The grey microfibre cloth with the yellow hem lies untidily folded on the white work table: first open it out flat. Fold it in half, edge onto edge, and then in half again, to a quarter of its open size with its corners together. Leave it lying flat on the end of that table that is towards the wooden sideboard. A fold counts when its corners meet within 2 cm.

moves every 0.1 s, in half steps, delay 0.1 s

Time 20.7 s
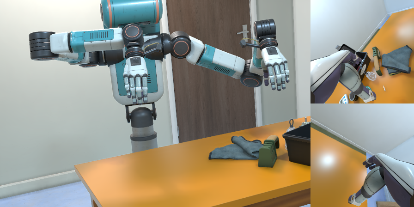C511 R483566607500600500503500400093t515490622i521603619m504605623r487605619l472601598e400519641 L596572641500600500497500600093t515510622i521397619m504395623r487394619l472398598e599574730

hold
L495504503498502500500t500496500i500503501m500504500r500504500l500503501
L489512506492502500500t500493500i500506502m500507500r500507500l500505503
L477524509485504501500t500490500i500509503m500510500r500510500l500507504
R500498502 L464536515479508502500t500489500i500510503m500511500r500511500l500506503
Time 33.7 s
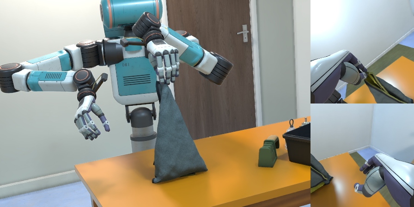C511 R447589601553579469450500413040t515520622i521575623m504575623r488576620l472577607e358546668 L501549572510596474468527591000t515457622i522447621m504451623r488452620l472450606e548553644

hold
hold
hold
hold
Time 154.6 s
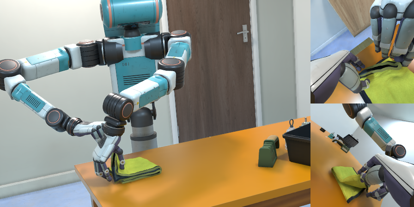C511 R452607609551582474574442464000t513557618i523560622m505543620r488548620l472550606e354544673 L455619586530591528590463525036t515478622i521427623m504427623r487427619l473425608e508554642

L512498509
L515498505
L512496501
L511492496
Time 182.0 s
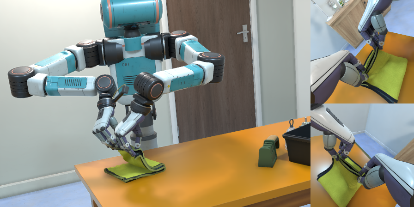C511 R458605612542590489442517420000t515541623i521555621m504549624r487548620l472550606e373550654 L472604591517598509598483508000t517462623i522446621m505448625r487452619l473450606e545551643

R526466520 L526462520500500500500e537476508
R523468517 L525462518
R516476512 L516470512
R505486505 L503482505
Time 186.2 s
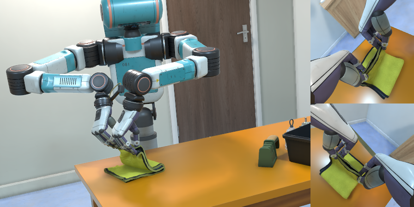C511 R458604614548588503442533425000t515541623i521554621m504549623r487548620l472550606e371547655 L472603593532594511592466520000t517462623i522447621m505448625r487452619l473450606e542546642

R532454530495500503500 L531446527501504506500e548476513
R527458524495498503500 L524452522501504506500e537476510
R518468518496498501500 L515462518501504504500
R503488505 L503482505500504502500
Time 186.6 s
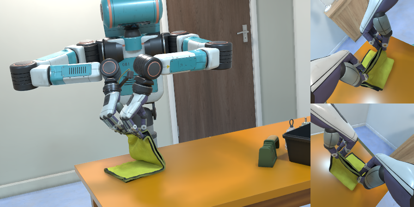C511 R465594620545589499442529424000t515541623i521554621m504549623r487548620l472550606e377543650 L478592598527596510594471518000t517462623i522447621m505448625r487452619l473450606e552541644

R489506494 L491500494500502502500
R480520487500500500500 L480518487
R475528484 L475530482
R473534482 L472536479
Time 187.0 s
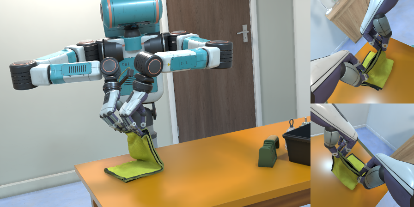C511 R464594619545589498442528423000t515541623i521555621m504549623r487548620l472550606e376543651 L477592597526596510595473516000t517462623i522447621m505448625r487452619l473450606e551542644

R474536480 L472538479
R473536482 L474538480
R471534481 L474538480
R471534481e487506513 L473538482
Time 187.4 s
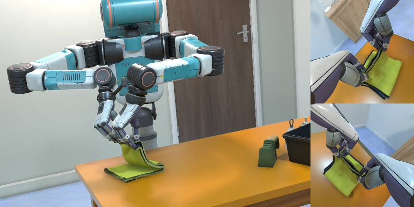C511 R458602615545589498442528423000t515541623i521555621m504549623r487548620l472550606e371547655 L471601593526596510595472516000t517462623i522447621m505448625r487452619l473450606e543546642

R474534480 L474536480
R477532483502500498500 L479534483501498496500
R479530485507500497500 L483532486500494492500
R483528486509502496500 L486528489500492490500
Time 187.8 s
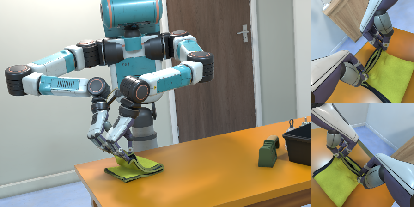C511 R453610610546589499442529423000t515541623i521554621m504549623r487548620l472550606e368548657 L465609588527596511594471517000t517462623i522447621m505448625r487452619l473450606e533550641

R486526489511502496500 L490526490500492490500
R486522489511500496500 L492524490500492490500
R486520491510500494500 L492522492500492490500
R489516494507500495500 L493516496500494492500
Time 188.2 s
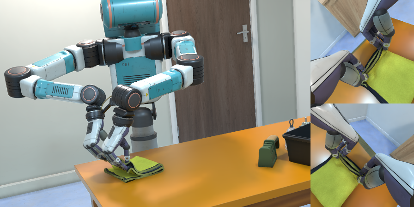C511 R449616608548587506443536426000t515541623i521554621m504549623r487548620l472550606e367550659 L463615586534593513591464522000t517462623i522447621m505448625r487452619l473450606e525552640

R495510497504500499500 L497510497499498494500
hold
R500500500
hold
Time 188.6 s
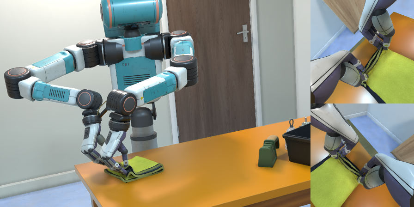C511 R448618607550586509444540428000t515541623i521554621m504549623r487548620l472550606e367551659 L462618585538591514588459525000t516462623i522447621m505448625r487452619l473450606e520552640

R500500502 L500498500
Rt502519491m501494497r500501500l500501500 Li498510496m499509496
Rt501504498i500503501m500508502r499512503l495511502 Lt499494498i499496501m498495501r498487504l496489502
Rt499472504i501529503m498535504r498534505l495532501 Lt498524503i500470503m498467503r498469505l495468501
Rt501455501i500542500m500550501r497551500l499546494 Lt499543500i500457500m501451499r499450501l499453493
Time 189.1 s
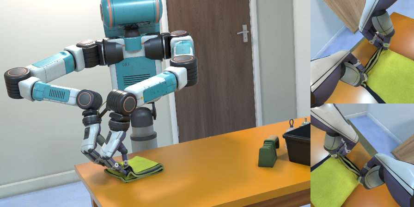C511 R448618607550586509444540428000t515541623i521555621m504550624r487550621l471552607e367551659 L462618585538591514588460525000t516462623i521445621m503448625r487450620l472448606e520552640

Rt500451499i500543496r501540498 Lt499549498i500457496r501457497l501464493
Rr502530494 Lt500531496m502479496r502474496l503481494
Rt501486497i500511497m501514496r501521495l503508496 Lt502513497i500489497m501489497r502488497l502492496
Rt500495499m501512496r501518495l502505497 Ll502495497
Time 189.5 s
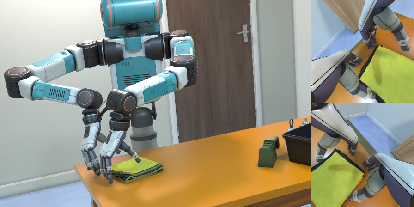C511 R448617607550586509443540428089t515494623i521601620m504597625r487592623l470596601e367551659 L462618585538591514588460525092t515507623i521399620m504401624r486400621l470404601e520552640

Rm501510496r500517494 Lm500496499
Rm500503499r499515494 L498500500t499500500
R498506500m500499500r498512495 Lt498500500
Rm499497501r497509496
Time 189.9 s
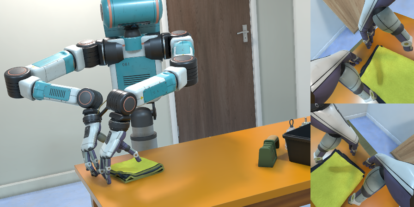C511 R448617606549587508443539428093t515489622i521603619m505608621r490610618l472601599e367551659 L462618585538591514588460525093t516510622i521397619m504395623r488395620l472399599e520552640

R498506500m499497501r497504498 L498498500
Rr497501500
R496504501r497499501 L497498497
R494504499m500498501r496498501 L495500497
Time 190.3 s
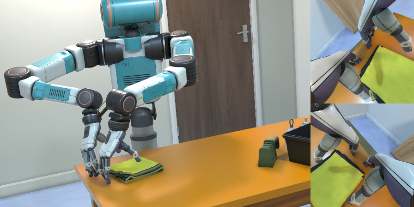C511 R448617606549587508443539427093t515489622i521603619m504606622r489614616l472601599e367551659 L462618585538591514588460525093t515510622i521397619m504395623r488395620l472399599e519552640

R492504498r496496502 L495498497
R492504498r496496501 L495498497
R492504498m500501500r496496501 L493498494
R489504495500500500500r496496501 L489498494500500502500
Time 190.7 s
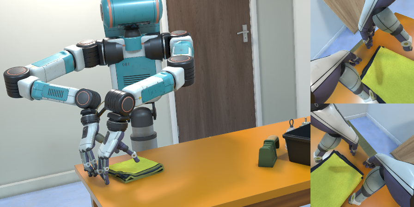C511 R446617605549587508444539427093t515490622i521603619m504604623r488609618l472601599e366550660 L460618584538591514588460525093t515510622i521397619m504395623r488395620l472399599e517552640

R485502495499500504500r496497501 L487496493499500506500
R481498492496500507500r497498501 L486494491498500510500
R480492489494498509500r498499501 L484490488495498511500
R477480491494494511500r501500501 L490480490495500513500e517492498
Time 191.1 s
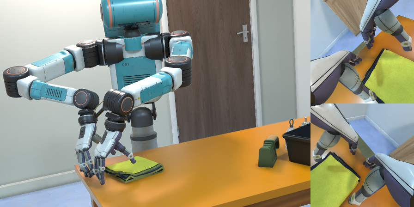C511 R443617604545589506442535426093t515490622i521603619m504605623r485605619l471601599e365550660 L457617582533593513590465525093t515510622i521397619m504395623r488395620l472399599e515552641

R477468493493490513500r502500501 L502470492495500515500e536488496
R477460493493482515500r502500500 L520460492496500518500
R475456492493476515500r502500500 L539454492496502518500
R474460488493474513500 L560460489495502513500
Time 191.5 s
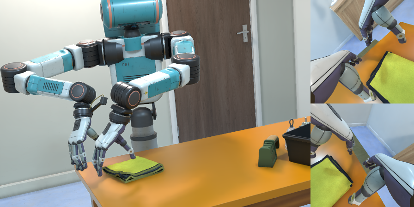C511 R437610602535593506448525418093t515490622i521603619m504605623r487605620l471601599e363546661 L459610580521597510594477526093t515510622i521397619m504395623r488395620l472399599e522550640

R473468484493472513500 L577470486495502511500
R471474481491470512500 L587474486497504512500
R471474481491470512500 L591476485498504510500e570496515
R469476481491470512500 L591478485496502509500e564492514
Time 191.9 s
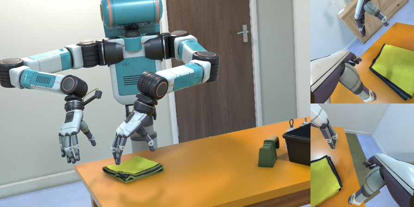C511 R430603598525597506465515407093t515490622i521603619m504605623r488605620l472601599e360541665 L476603576513599506596486524093t515510622i521397619m504395623r488395620l472399599e539550642

R471476481491468512500 L591478485496502509500
R471476483491470512500 L593476486496504507500
R471476481491470512500 L591478485496504507500
R471478481491470512500 L587478484498504510500
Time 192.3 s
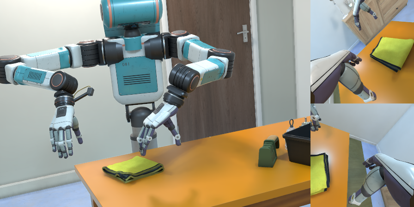C511 R424599594515599505484507401093t515490622i521603619m504605623r488605620l472601599e357538668 L494599573507600503597493523093t515510622i521397619m504395623r488395620l472399599e553549646

R475480484492472510500 L581480485498502508500
R480484489492480508500 L562484489497502505500
R485490495495488505500e497488505 L538490494
R495494497e500490500 L519496498
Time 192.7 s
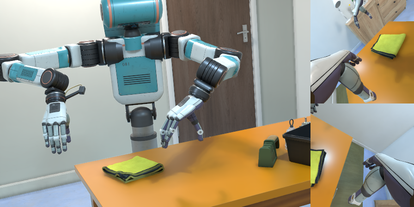C511 R418594590506600500505500400093t515490622i521603619m504605623r488605620l472601599e354536672 L511594570500600500598500521093t515510622i521397619m504395623r488395620l472399599e559549648

L504496499500500500500
hold
hold
R500500502
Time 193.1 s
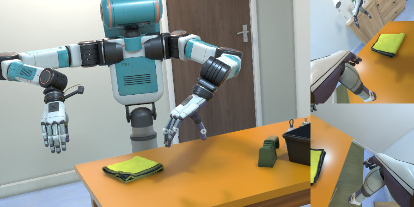C511 R418594590505600500506500400093t515490622i521603619m504605623r488605620l472601599e354535672 L513594570500600500598500520093t515510622i521397619m504395623r488395620l472399599e560549648

hold
hold
R500500502
hold
R500500502
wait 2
L488504508500498498500e506496501
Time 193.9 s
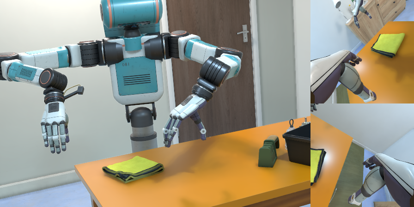C511 R417594590505600500506500400093t515490622i521603619m504605623r488605620l472601599e354535672 L513594570500600500598500520093t515510622i521397619m504395623r488395620l472399599e559549648

L472510514499498494500
L451518526498496489500
L433526536497492485500
L422532540498492483500
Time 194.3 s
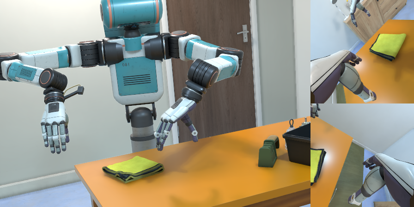C511 R417594590505600500506500400093t515490622i521603619m504605623r488605620l472601599e354535672 L505597574506600499597494523093t515510622i521397619m504395623r488395620l472399599e561549649

L417532541498492483500
L417532543498492483500e476494489
L419530542498492483500
L435530533499492487500
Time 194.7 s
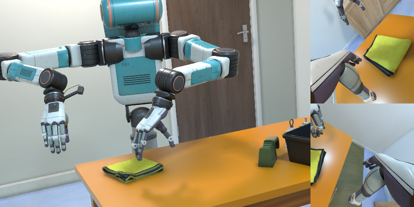C511 R417594590505600500506500400093t515490622i521603619m504605623r488605620l472601599e354535672 L487605583520598498594481529093t515510622i521397619m504395623r488395620l472399599e557549647

L454530523498494491500
L475530513499498496500
L490528506
L498526502500500500500
